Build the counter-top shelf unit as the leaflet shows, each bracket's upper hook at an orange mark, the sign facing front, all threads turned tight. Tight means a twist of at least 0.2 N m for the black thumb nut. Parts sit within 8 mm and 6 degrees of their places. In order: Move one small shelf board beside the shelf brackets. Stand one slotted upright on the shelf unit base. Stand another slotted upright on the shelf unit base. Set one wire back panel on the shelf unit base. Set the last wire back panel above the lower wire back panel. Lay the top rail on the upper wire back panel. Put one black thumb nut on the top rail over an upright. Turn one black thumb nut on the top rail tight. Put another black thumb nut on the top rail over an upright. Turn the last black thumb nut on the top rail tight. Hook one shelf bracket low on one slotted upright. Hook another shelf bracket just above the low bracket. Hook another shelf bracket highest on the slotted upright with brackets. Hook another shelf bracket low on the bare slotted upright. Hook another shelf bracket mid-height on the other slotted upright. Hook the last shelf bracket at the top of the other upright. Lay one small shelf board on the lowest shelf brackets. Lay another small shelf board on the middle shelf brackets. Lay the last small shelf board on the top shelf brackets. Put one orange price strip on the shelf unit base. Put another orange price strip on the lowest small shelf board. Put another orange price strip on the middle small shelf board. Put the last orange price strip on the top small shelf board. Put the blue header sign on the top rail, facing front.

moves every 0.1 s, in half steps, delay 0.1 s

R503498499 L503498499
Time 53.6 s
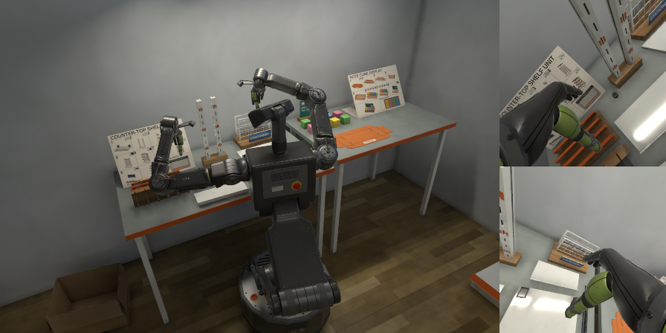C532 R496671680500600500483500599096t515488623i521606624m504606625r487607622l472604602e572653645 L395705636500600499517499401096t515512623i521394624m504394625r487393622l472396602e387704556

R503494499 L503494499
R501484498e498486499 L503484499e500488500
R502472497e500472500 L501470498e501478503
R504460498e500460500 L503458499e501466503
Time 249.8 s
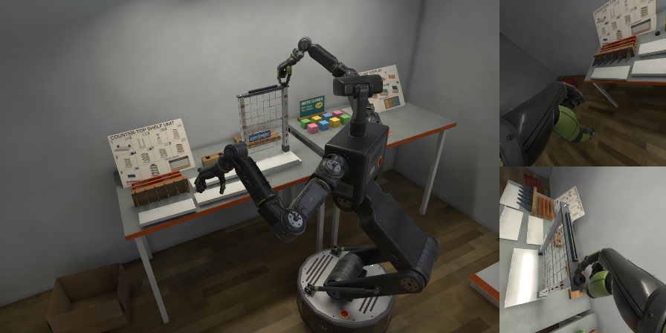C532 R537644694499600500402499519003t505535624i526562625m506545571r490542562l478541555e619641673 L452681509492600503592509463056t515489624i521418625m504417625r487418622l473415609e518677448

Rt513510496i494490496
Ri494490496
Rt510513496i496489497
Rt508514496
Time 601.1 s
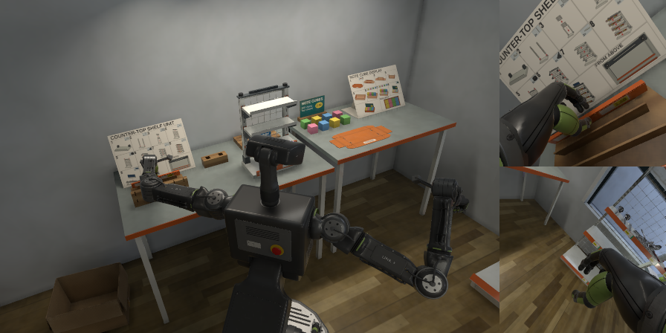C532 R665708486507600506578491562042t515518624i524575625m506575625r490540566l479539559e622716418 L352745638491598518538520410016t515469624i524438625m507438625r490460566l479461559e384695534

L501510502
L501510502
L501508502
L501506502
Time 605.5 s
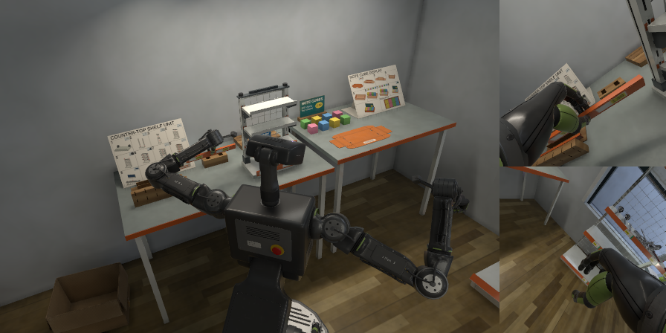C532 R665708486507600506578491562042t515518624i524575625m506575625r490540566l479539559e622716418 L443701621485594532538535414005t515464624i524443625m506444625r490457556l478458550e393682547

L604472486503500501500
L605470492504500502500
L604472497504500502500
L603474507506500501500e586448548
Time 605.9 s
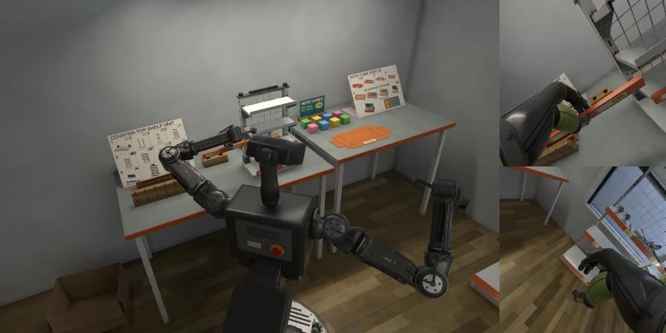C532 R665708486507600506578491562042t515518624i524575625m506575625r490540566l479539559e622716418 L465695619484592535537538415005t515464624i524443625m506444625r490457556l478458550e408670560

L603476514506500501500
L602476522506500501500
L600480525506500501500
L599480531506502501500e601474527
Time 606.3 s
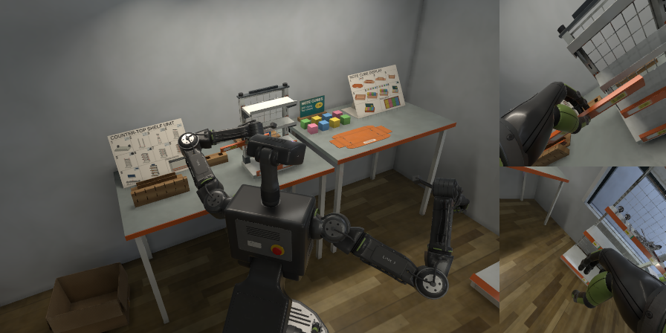C532 R665708486507600506578491562042t515518624i524575625m506575625r490540566l479539559e622716418 L491690623482590539537543417005t515464624i524443625m506444625r490457556l478458550e429662569

L596482535507502503500e601478520
L595484540508500502500e602488517
L593488549507500500500e603496512
L585490558507500500500
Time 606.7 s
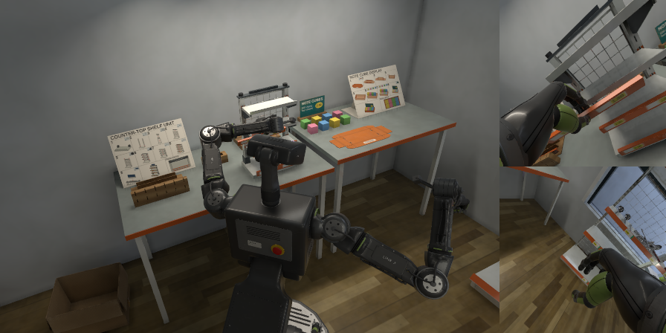C532 R666708486507600506578491562042t515518624i524575625m506575625r490540566l479539559e622716418 L509688631481589542536546419005t515464624i524443625m506444625r490457556l478458550e452659572

L574492563507500503500
L556492557507500503500
L539494544506502501500
L517496527504502500500
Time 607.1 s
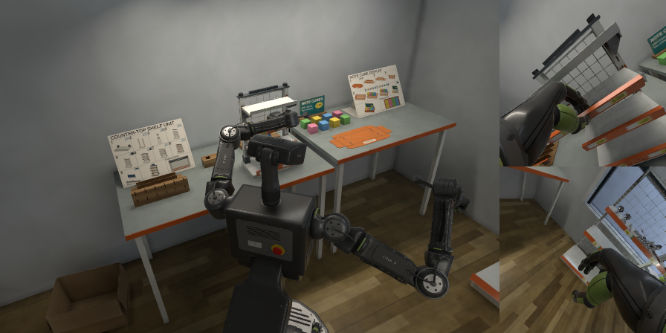C532 R666708486507600505578491562042t515518624i524575625m506575625r490540566l479539559e622716418 L523687643479587545535550421005t515464624i524443625m506444625r490457556l478458550e469662573

L502498511
hold
L496496500502500499500
hold
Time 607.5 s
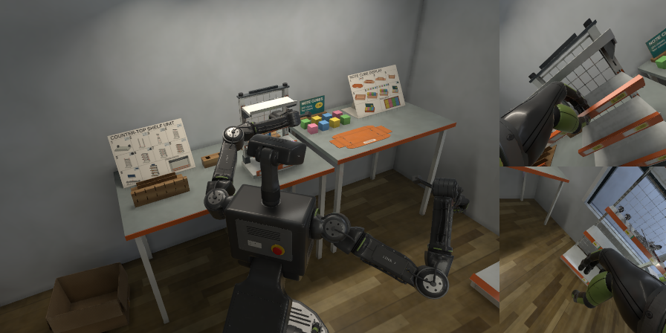C532 R666708486507600505578491562042t515518624i524575625m506575625r490540566l479539559e622716418 L524687645480586546535550421005t515464624i524443625m506444625r490457556l478458550e470662573

hold
hold
L497498499
hold
L494498499
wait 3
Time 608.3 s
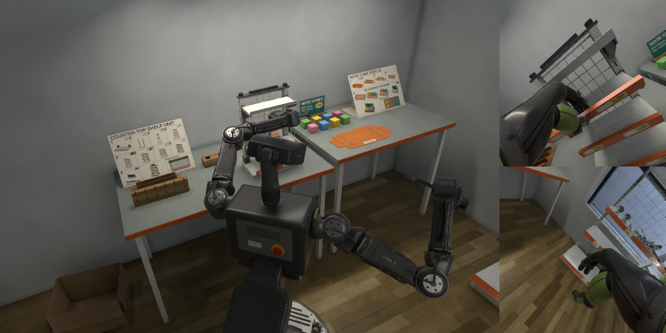C532 R665708486507600505578491562042t515518624i524575625m506575625r490540566l479539559e622716418 L523687645480586546535550421005t515464624i524443625m506444625r490457556l478458550e470662573

Lt500489496i499504499
L496500505500502500500t499490497m500504498
L492500510t499491497
L490502511501502502500
L491502508501504502500i500503499
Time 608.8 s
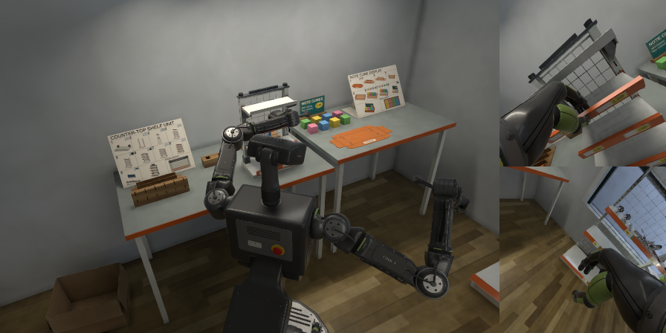C532 R666708486507600505578491562042t515518624i524575625m506575625r490540566l479539559e622716418 L523687646480586546534551421006t514464624i523443625m506443625r490457556l478458550e469663573

L493500507t500492497l500500501
L491500508500504500500
L492500510
L492500510500502500500
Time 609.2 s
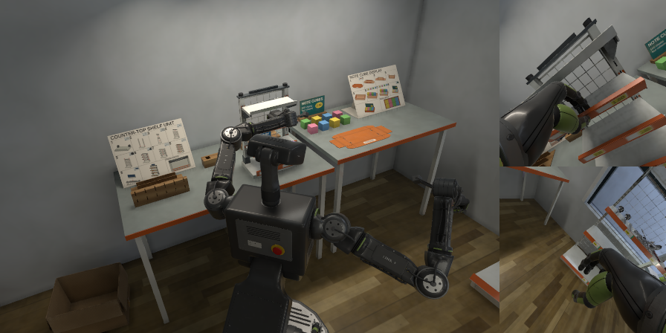C532 R666708486507600506578491562042t515518624i524575625m506575625r490540566l479539559e622716418 L521687648481586547531551420006t514464624i524443625m506443625r490457556l478458551e467663574

L492498510m500503499r500500501e502494499
L492498510
L494498509t500492498
L492500510i499504499
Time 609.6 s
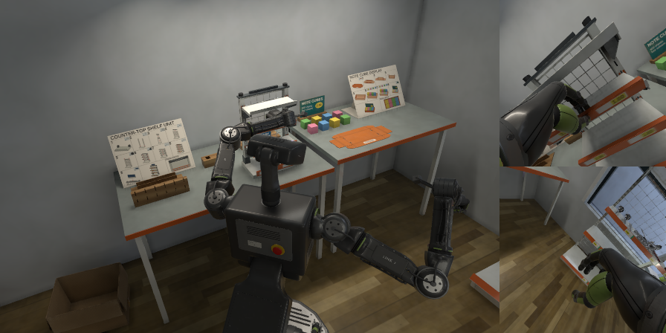C532 R666708486507600506578491562042t515518624i524575625m506575625r490540566l479539559e622715418 L520687650481586547531551420006t515464624i524443626m506443626r490457557l478458551e467663573

L494500509497500499500
L494502506
L496502505496500498500
L496504505496500498500
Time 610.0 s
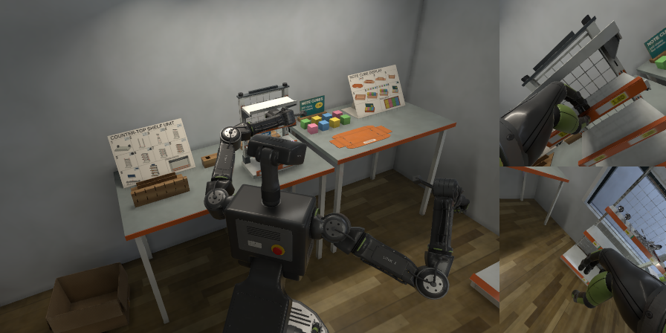C532 R665708486507600506578491562042t515518624i524575625m506575625r490540566l479539559e622715418 L520688651481587545531549419007t514464624i524442626m506443626r490457557l478458551e467663574

L495504503496500498500
L495506503496500498500
L497506502496500498500
L497508502496500498500
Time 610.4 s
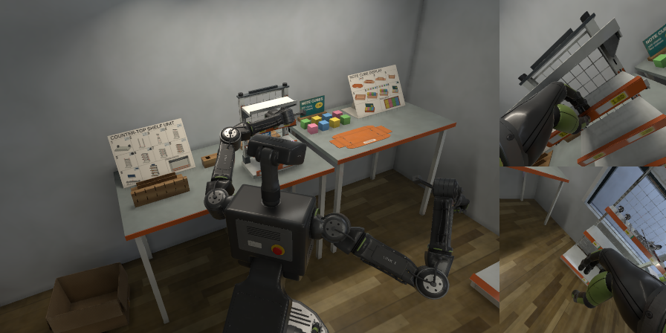C532 R665708486507600506578491562042t515518624i524575625m506575625r490540566l479539559e622715418 L520689651483589543532546417007t514464624i524442626m506443626r490457557l478458551e467664574

L497508502496500498500
L496508500496500500500
L496508500496500500500t501492498m500504498
L498506501496500498500
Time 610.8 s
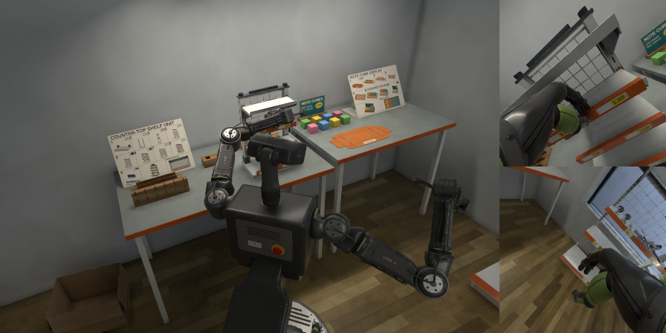C532 R665708486507600506578491562042t515518624i524575625m506575625r490540566l479539559e622715418 L520690651484590540532543416006t515464624i524442626m506443626r490457557l478458551e467664574

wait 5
L497502499
hold
L497504499
hold
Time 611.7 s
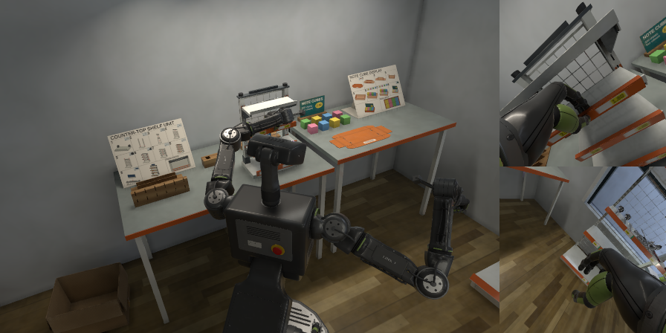C532 R665708486507600506578491562042t515518624i524575625m506575625r490540566l479539559e622715418 L520691650485591539533542415006t515463624i524442626m507442626r490457557l478458551e467665574

hold
Lt501494498i499506498
hold
hold
hold
L500504500
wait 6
L501500497
L501498494
L501492494
L500488496
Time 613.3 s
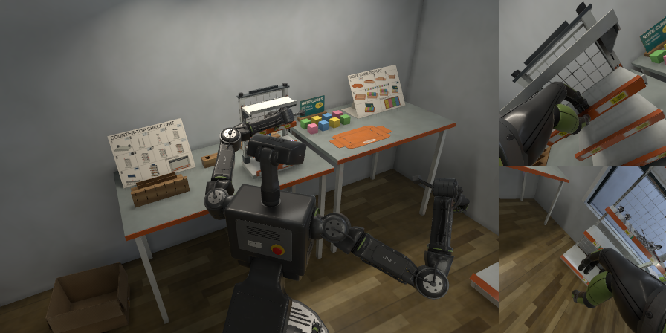C532 R665708486507600505578491562042t515518624i524575625m506575625r490540566l479539559e622715418 L520691650484591539533542415006t515463624i524442626m507442626r490457557l478458551e467664574

L499484498
L500482496
L503486486
L506492480
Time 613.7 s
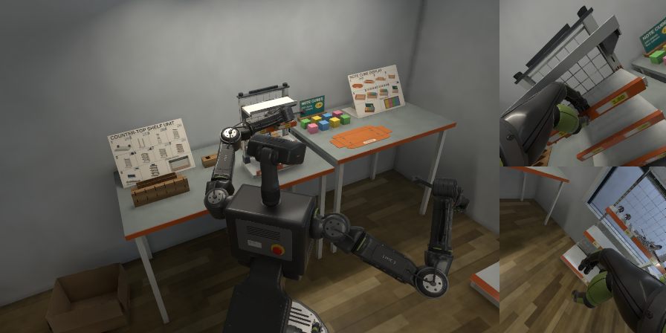C532 R666708486507600505578491562042t515518624i524575625m506575625r490540566l479539559e622715418 L521689649484591539533542415006t515463624i524441626m507442626r490457557l478458551e467663574

L509494473t501495499m499506497
L509494473i498507498
L502496485
Lt501493498i499505498m500503499
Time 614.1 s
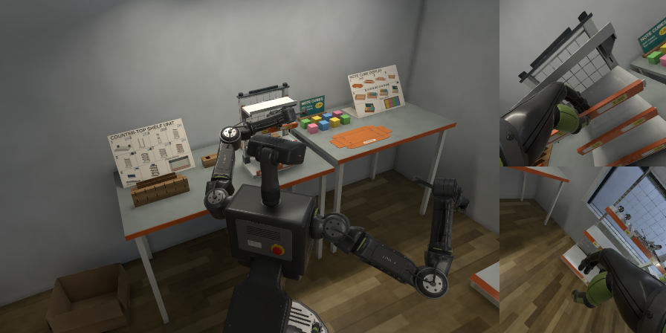C532 R666708486507600506578491562042t515518624i524575625m506575625r490540566l479539559e622716418 L523688645484591539533542415006t515465624i523443626m506444625r490457557l478458551e467663573

Lt501492498i500504498
hold
hold
hold
